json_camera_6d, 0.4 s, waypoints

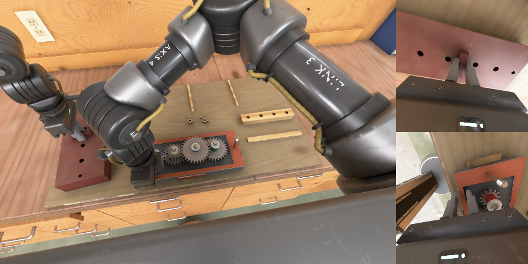R -131 127 514, 0 55 84, -16 -83 54, 21. L -372 7 570, 0 55 84, 27 81 -53, 16. Base. Head -9 57. Camera 563, 0 -55 -84
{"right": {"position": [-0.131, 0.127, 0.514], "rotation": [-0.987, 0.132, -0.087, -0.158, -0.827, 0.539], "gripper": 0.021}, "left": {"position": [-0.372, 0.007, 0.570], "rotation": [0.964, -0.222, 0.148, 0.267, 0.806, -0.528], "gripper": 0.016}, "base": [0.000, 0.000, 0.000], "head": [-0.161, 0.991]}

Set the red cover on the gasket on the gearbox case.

{"right": {"position": [-0.088, 0.082, 0.481], "rotation": [-0.997, 0.068, -0.043, -0.080, -0.835, 0.545], "gripper": 0.029}, "left": {"position": [-0.367, -0.011, 0.541], "rotation": [0.969, -0.208, 0.136, 0.249, 0.811, -0.529], "gripper": 0.000}, "base": [0.000, 0.000, 0.000], "head": [-0.160, 0.990]}
